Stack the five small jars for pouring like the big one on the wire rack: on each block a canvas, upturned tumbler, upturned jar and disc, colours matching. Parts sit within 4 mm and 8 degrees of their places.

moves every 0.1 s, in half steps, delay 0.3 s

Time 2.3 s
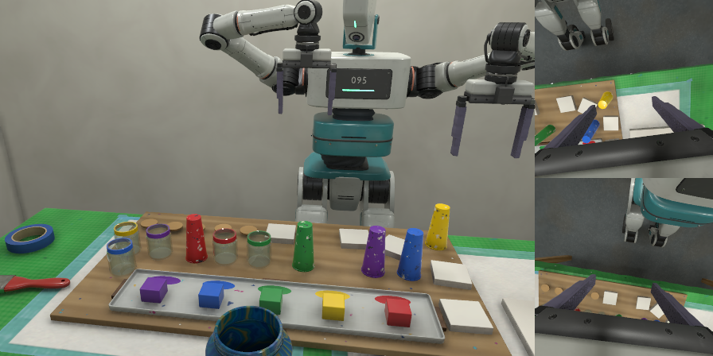C522 R526563535500600500599500489128e461509569 L630575480500600500599500489128e678520537

hold
R500494500 L500494500
R500480500e500482500 L500480500e500482500
R500464500e500464500 L500464500e500464500
R500454500e500454500 L500454500e500454500
R500454500e500454500 L500452500e500454500
R500458500e500456500 L500458500e500456500
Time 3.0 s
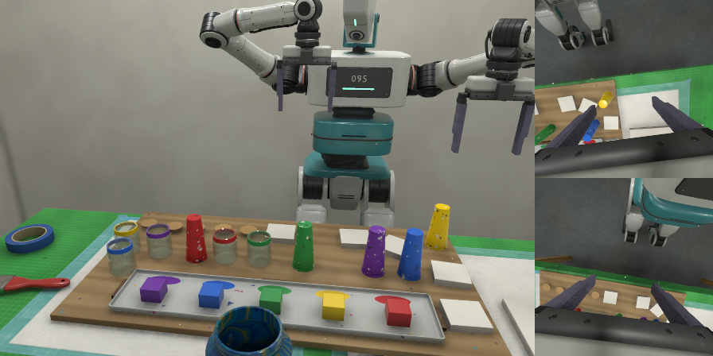C522 R526559535500600500599500489128e461507569 L630572480500600500599500489128e678519537

R500472500e498466499 L500474500e503466500
L500490500
R500500500
hold
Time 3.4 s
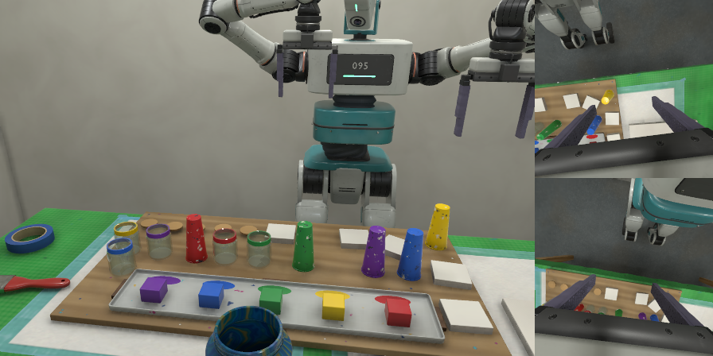C522 R526550535500600500599500489128e461497569 L630563480500600500599500489128e678509537

hold
hold
B500500499
B501500493
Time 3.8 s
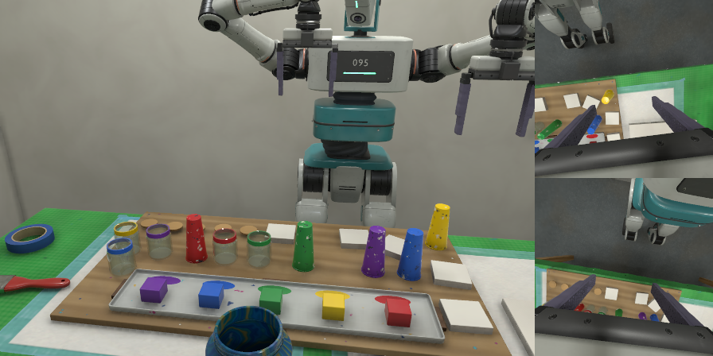C522 R526550535500600500599500489128e461496569 L630562480500600500599500489128e678507537

B503500483
B505500471
L497500498 B507500461
R497500500 B508500452
B509499444
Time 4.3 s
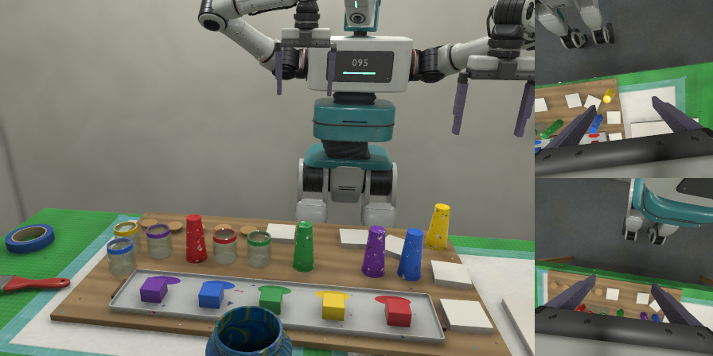C522 R524549536500600500599500487128e459496571 L627562478500600500599500486128e676507534

B511499436
R499500502 L497500500 B512499430
B513499426
B513499423
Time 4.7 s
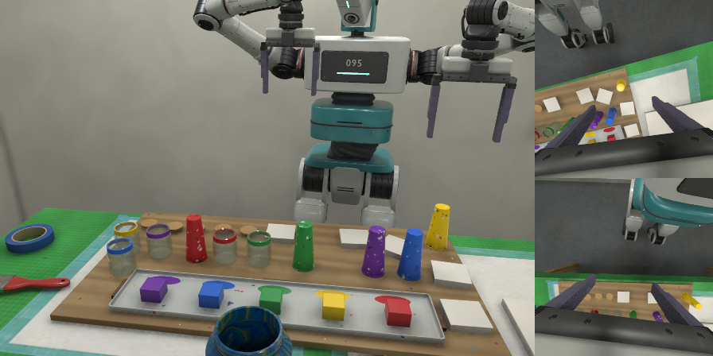C522 R513549540500600500596500473128e454496585 L607562469500600500596500473128e663507517

B513499422
B513499422
B513499424
B512499427
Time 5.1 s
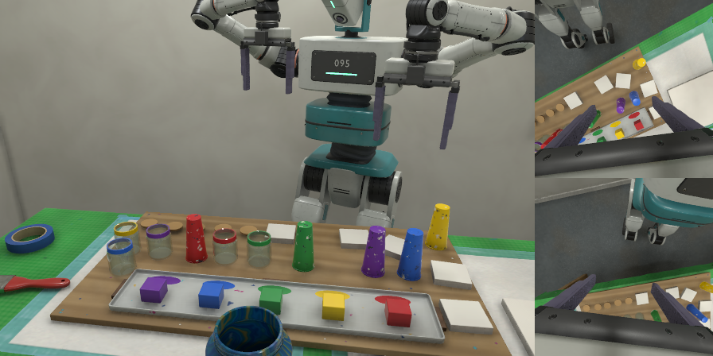C522 R497549551500600500588500452128e449496607 L572562460500600500588500452128e638507495

B511499431
B510500438
B509500445
B508500454
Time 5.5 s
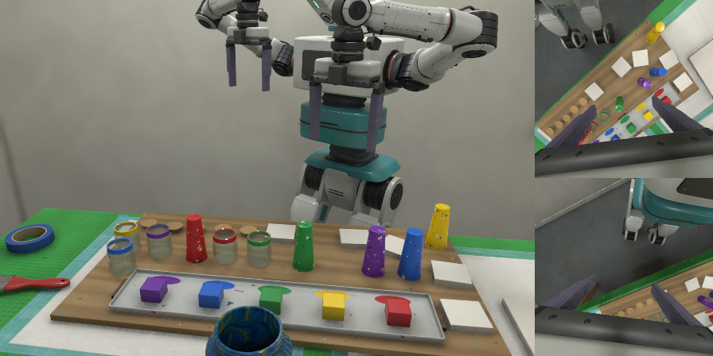C522 R483549565500600500574500433128e450496631 L536562460500600500574500433128e608507478

B506500464
L503500500 B504500474
R501500498 B503500484
R502500497 L504498498 B502500496
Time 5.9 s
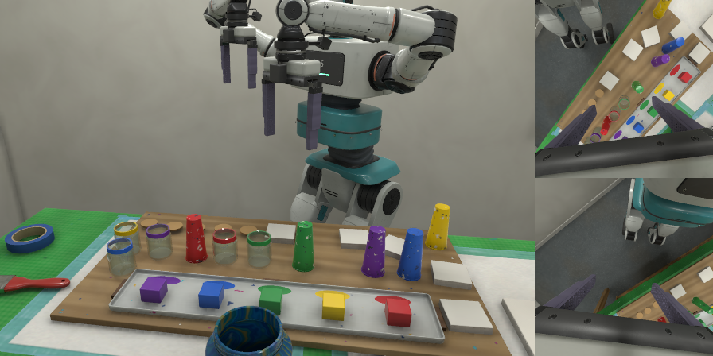C522 R476549578500600500562500421128e454496649 L509562465500600500562500421128e583507471

L501500498 B504500508
B509500520
B516500532
L500502497 B522501543
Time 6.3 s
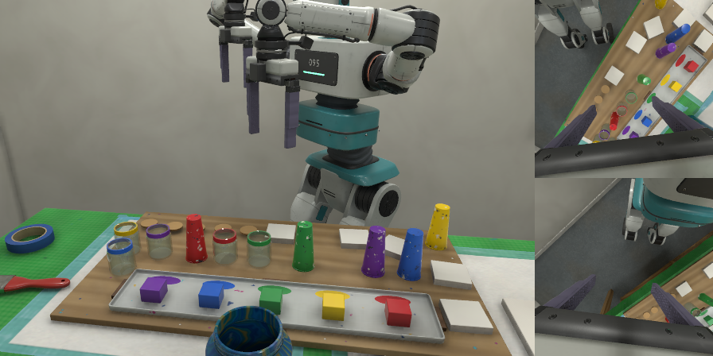C522 R474549582500600500558500418128e456496653 L502562467500600500558500418128e576507469

R498500496 B527501553
L502500497 B531502561
B534502568
B537502573
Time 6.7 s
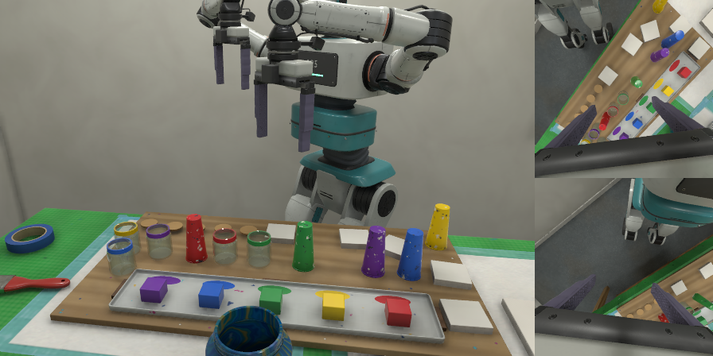C522 R471549570500600500565500424128e446496639 L509562458500600500565500424128e583507467

B538502576
B538503577
B538503576
B536503572
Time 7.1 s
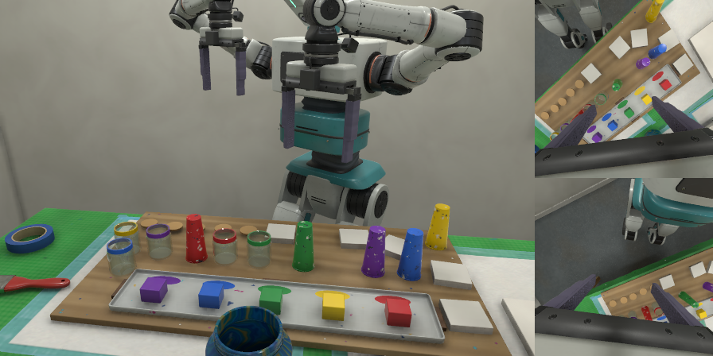C522 R467549541500600500579500438128e429495604 L527562440500600500579500438128e598507463

B533502567
B530502560
B526501552
B521501542
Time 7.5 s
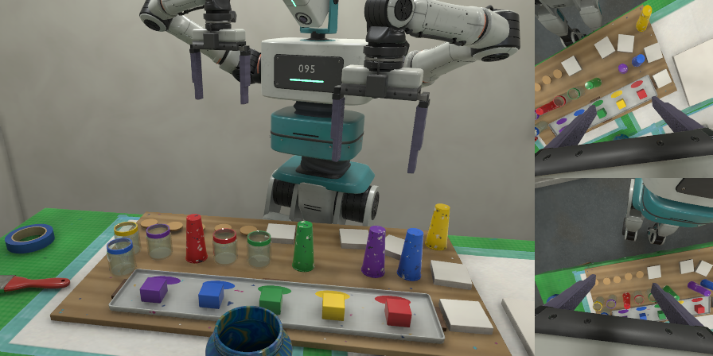C522 R470549509500600500591500458128e419495562 L552562424500600500591500458128e615507463

L499500502 B515501531
B509500518
hold
R498500503 L496498502
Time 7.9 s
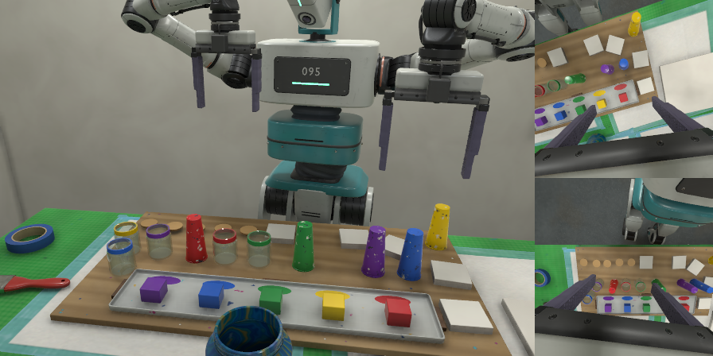C522 R477549487500600500596500473128e417495531 L571562416500600500596500473128e627507465

hold
hold
hold
hold
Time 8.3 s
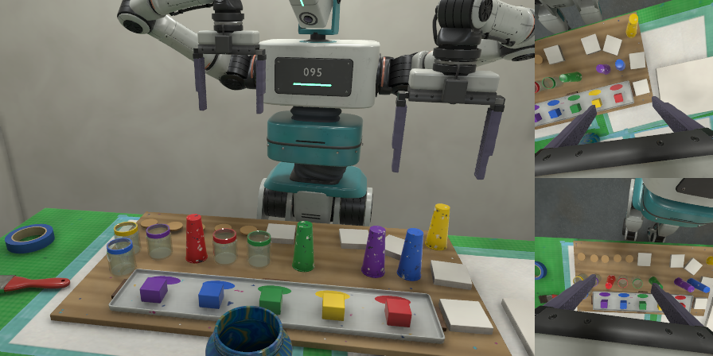C522 R478549483500600500597500476128e417496525 L574562416500600500597500476128e629507466

hold
R507518500500500500465 L502506511500500500465
R517540500500504500500 L504514525500498500500
R530568502500522500500 L508526550502490501500
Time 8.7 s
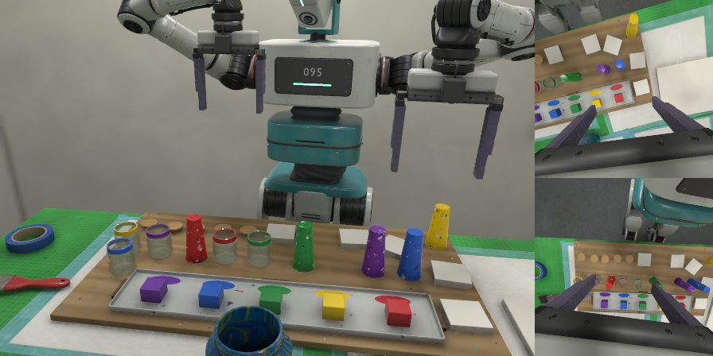C522 R478549483500600500597500476128e417496525 L574562416500600500597500476128e629507466

R539588504500540500500e513504472 L509540576506478502500
R542596503500550500500e518502468 L512554593510468503500
R540594502498556499500e523504465 L513562598512460504500
R538590503498558499500e525506462 L511568597512454504500
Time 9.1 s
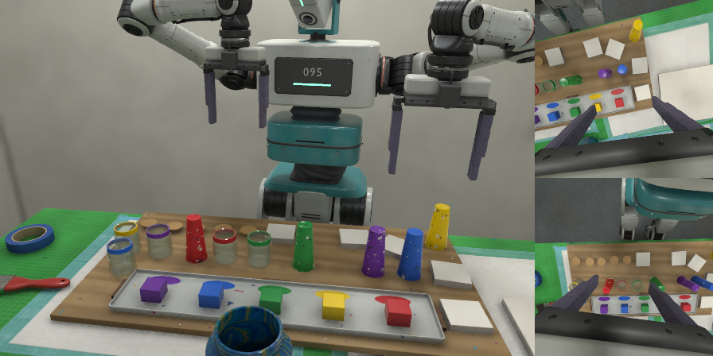C522 R483560483500600500594500465105e418497522 L575566424500600500598501482118e633508468

R538586503498558499500e530504458 L510572591514450505500
R538584503501558498500e537506455 L509576586514450505500
R538584503501558498500 L508582577514450505500
R536584501498558499500 L507588569515450503500
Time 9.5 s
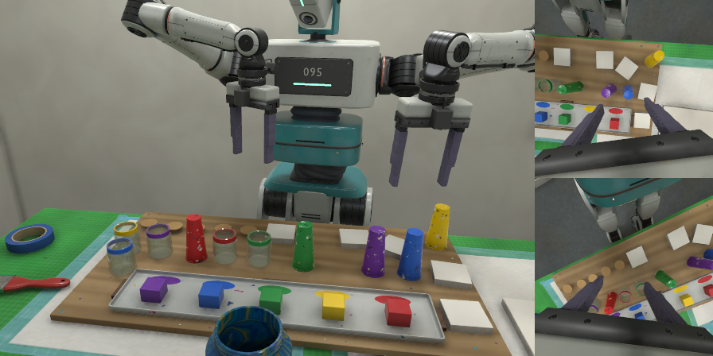C522 R491581484499600500572500430093e423498514 L578580444496600507599503513093e645514475

R536584501498558499500 L505594561515450503500
R538586503498558499500 L504600550512452504500e522534524
R538588503498556499500 L503600537509458504500
R533586502500550500500 L501588523508466503500
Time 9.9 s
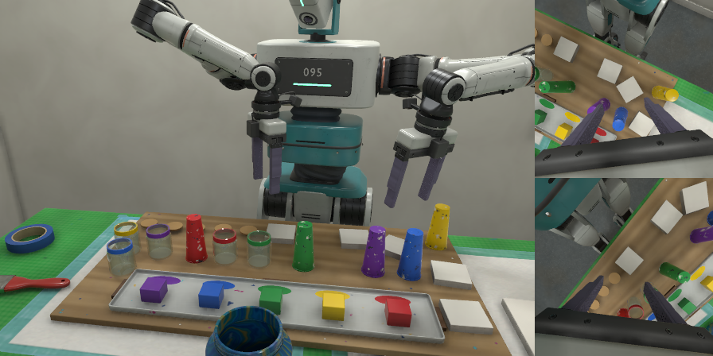C522 R499600484500600500536500407093e433500503 L579599461489598514587503549093e654523482

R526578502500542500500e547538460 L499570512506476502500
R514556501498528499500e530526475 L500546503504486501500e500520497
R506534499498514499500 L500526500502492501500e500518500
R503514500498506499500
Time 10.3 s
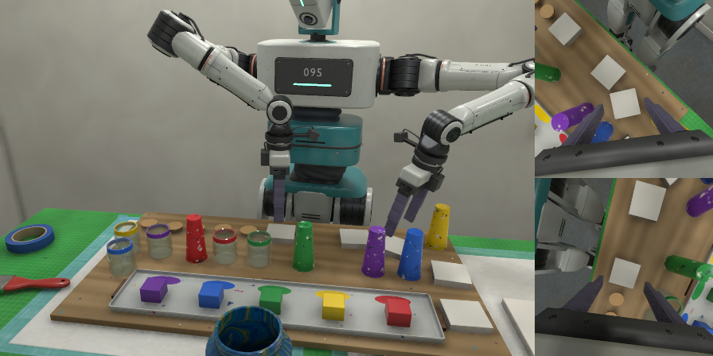C522 R507619485499600501497500400093e445507492 L580619468482597517569500573093e658530485

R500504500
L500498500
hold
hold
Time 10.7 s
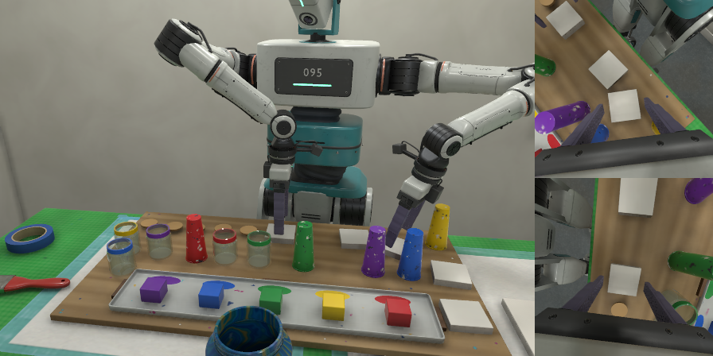C522 R509625485500600500486500401093e449512488 L580624468480597517565500576093e658533485

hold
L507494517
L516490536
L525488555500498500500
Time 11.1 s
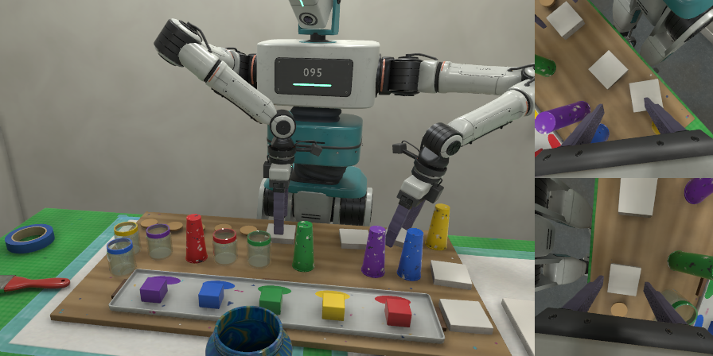C522 R508625485500600500487500401093e449512488 L580624468480597517565500576093e658533485

L529492566
L521506550
L511516525
L504512508
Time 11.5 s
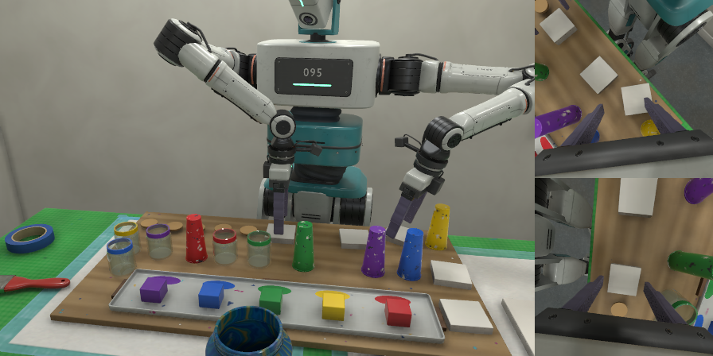C522 R508625485500600500487500401093e449512488 L584622477480597516564500577093e662535493

hold
hold
L502492504
L503486507
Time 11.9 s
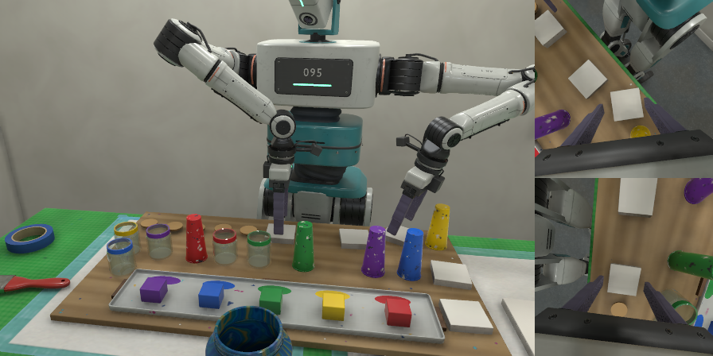C522 R508625485500600500487500401093e449512488 L586624482480597517564500577093e665537500

L503498507500498500500
L501514506
R500510500 L500522503
R502520501 L500524500
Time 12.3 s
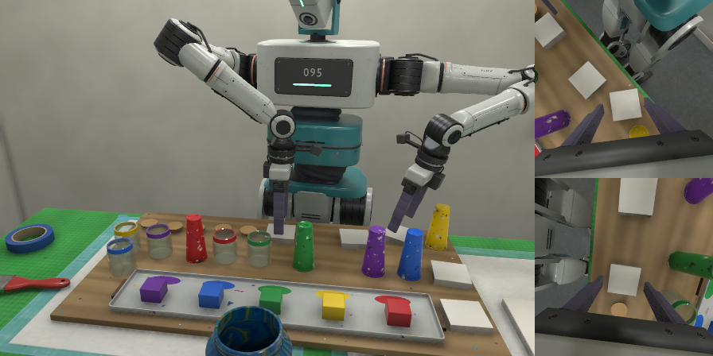C522 R508625485500600500487500401093e449512488 L586623483480597517564500577093e666537501

R502528501 L500530500
R501532498 L500532500
R500528500 L500526500
R500518500500500500479 L500518500500500500479
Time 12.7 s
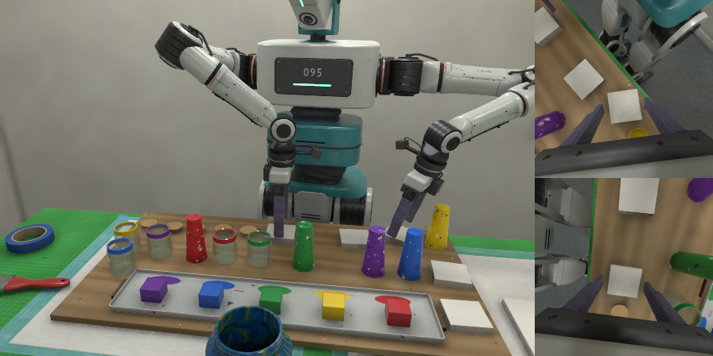C522 R509628485500600500487500401093e450513487 L586628484480597517564500577093e665537500

R500510500 L500510500
hold
R500500500
hold
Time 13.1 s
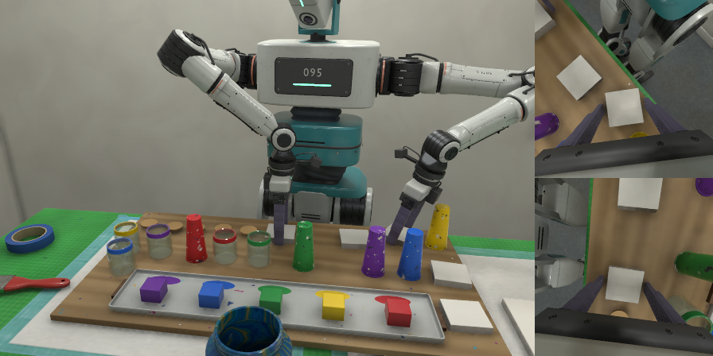C522 R509633485500600500487500401093e451517486 L586633484480597517564500577093e664538497

hold
R500498500 L500496500
R500488500500500500494 L500484500500500500494
R498476499 L497466498500498500500
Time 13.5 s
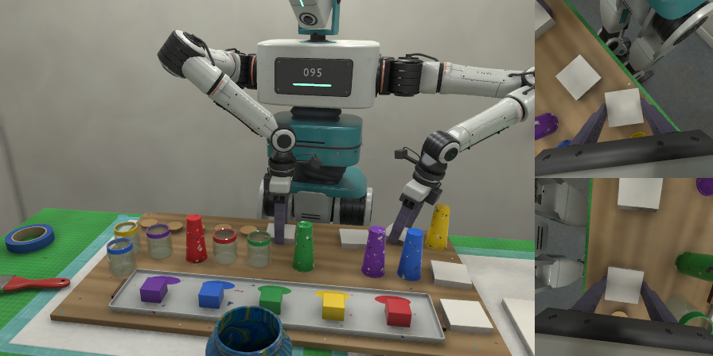C522 R509633485500600500487500401076e451518485 L586633484480597517564500577075e664538497

R491450491e483462517 L487434488500496500500
R483426483e469448529 L473408476500492500500
R465414467e450448542 L451402459500488500500
R446418451e438460549 L431412442500486500500
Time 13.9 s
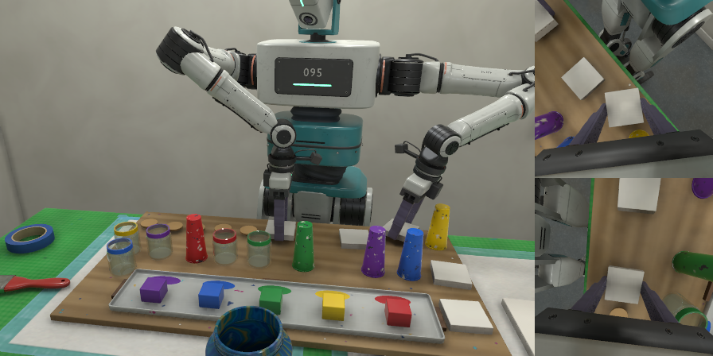C522 R508630485500600500487500401075e450516486 L586627483480597517563500578075e665537499

R432430434e436476547 L414428428500486500500e439466399
R424444425e442490542 L405444424500484500500e425470399
R419456421e453502535 L401460421502484501500e416470407
R417466420e464508526 L399468417499482502500
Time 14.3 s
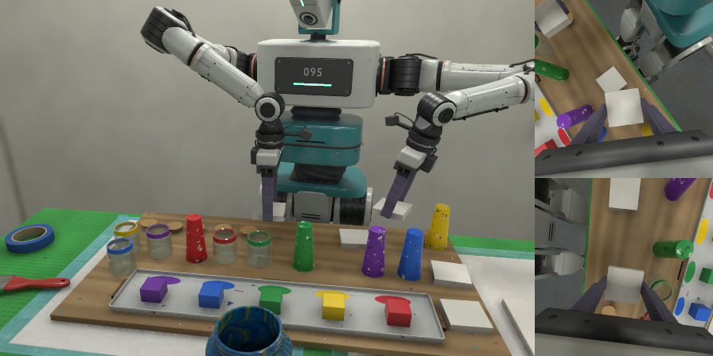C522 R499612476500600500487500401075e440506495 L574607473479597514556500583075e660532490

R415476419e473512517 L399478415499482502500
R414482418e481516509 L397484413499482502500
R412488417e490518500 L397490413497482500500
R414492418 L398496412497482500500
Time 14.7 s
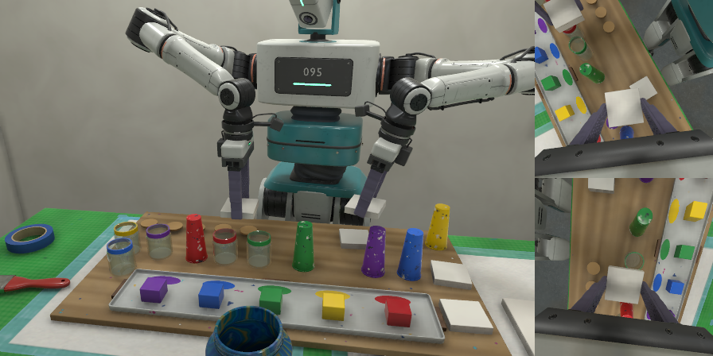C522 R482602459501600500486500401075e429505503 L552599456478597513545499589075e642525469

R415500419 L400504413496482502500
R418510419 L402512414496482502500
R422524424 L405522416497484500500
R428538428 L410534420499484502500
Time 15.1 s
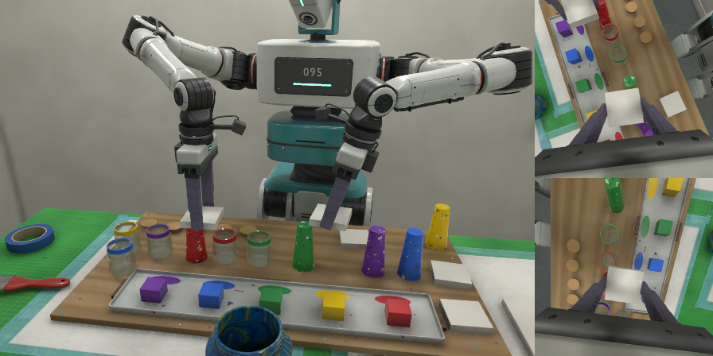C522 R463600441501600501486501401075e426510503 L530597437476597510533498594075e619523456

R442558441 L420556430497486500500
R457572457 L435574440497488500500
R474572474 L459584458496490502500
R489560487 L480580473494492501500
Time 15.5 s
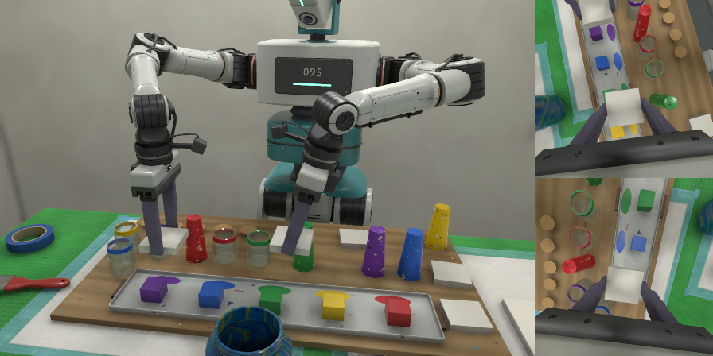C522 R446606425501600501486501401075e429519497 L509602420475597507521498598075e595528451

R499538494 L497558488496494499500
R501520498 L501534496
R500510500 L502514497
hold
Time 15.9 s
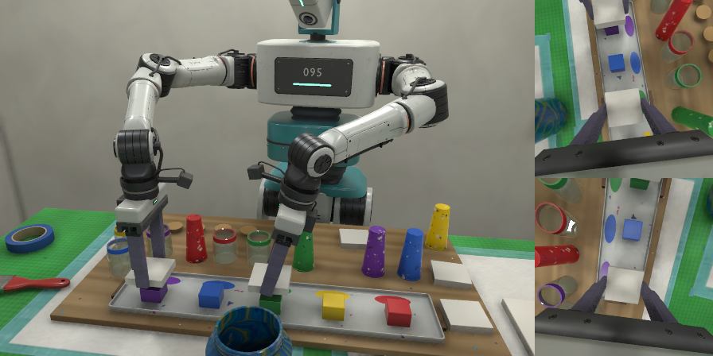C522 R441620421500600500487500401075e433530492 L501619413474597504514500599075e579538452

hold
hold
R503504500 L503508500
R506512499500500497500 L503516500
R507518497 L503522500
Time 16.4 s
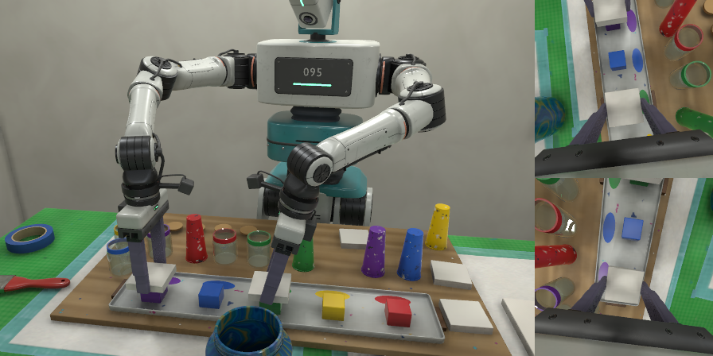C522 R441622421500600500487500401075e434532492 L501621412475597503514500599075e578541452

R506518499 L501522498
R504516501 L500518500
R504516501500500497515 L500514500500500500515
hold
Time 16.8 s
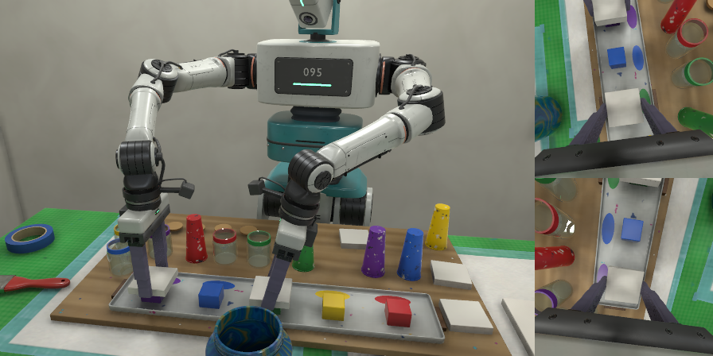C522 R442625420501600500486500401076e434534492 L501625412475597503514500599075e578542453

R506504499
hold
hold
hold
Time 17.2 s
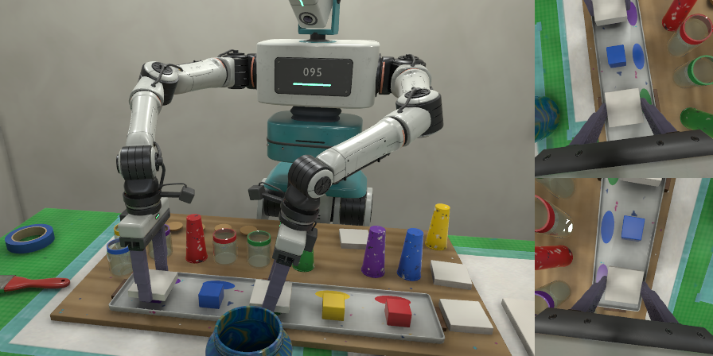C522 R442627420501600500486500401075e434535491 L501627412475597503514500599086e578544453

R500496500 L500496500
R502484501 L500484500
R507466500 L504468501
R533442506501502498500e498454506 L524440505501502498500
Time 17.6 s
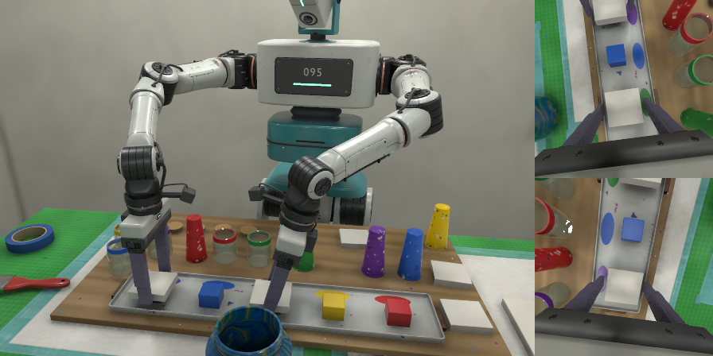C522 R443627420502600499486500401091e434535491 L501627412475597503514500599090e577544453

R564426514501502496465 L548416512501502496503
R596430520499502494500 L578416522499502494500e585430492
R616448524499502494500 L603432528499504494500
R629466527500502493500 L618452531500504493500
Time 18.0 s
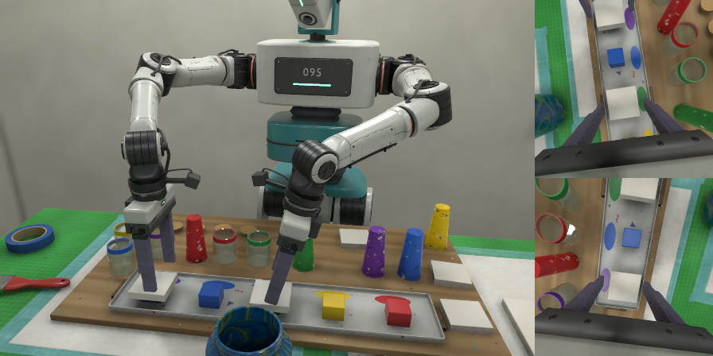C522 R447618421503600499486500401091e434530492 L505618413476597504514500599090e581540452

R633478527499504492500 L626466534500504490500
R633482527499504492500 L629474537500504490500
R632484529500504490500e542478483 L632482536500504490500
R635484529500504490500 L633490535501504488500
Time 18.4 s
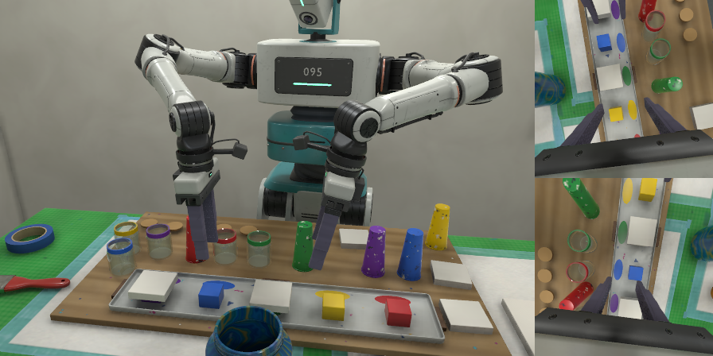C522 R473608426507600498484499401056e435520492 L527604419480598502517501599093e603527452

R635484529500502490500 L635496536501504488500
R633484527498502489500 L635502536500504490500e595498559
R633484527497504490500 L635508536500504490500e591504566
R633484527499504492500 L630522535500504490500e584518568
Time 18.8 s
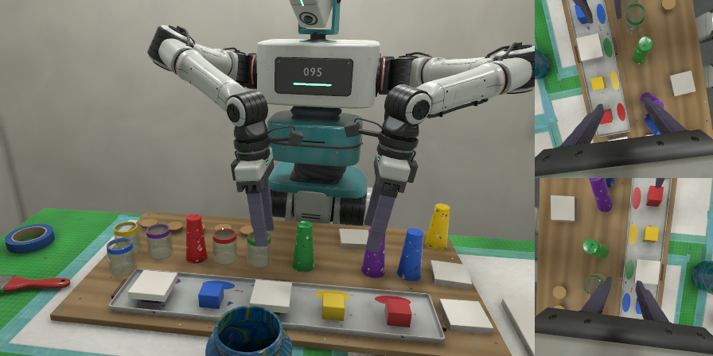C522 R502604433513599497481500402056e444515489 L555600427487599501519501598093e627523460

R633486527499502492500 L626538534500504490500e574524571
R632486526499502492500 L614560530500504490500
R624486526499502492500 L593576525501504491500
R606496520499502492500 L564582517500502493500
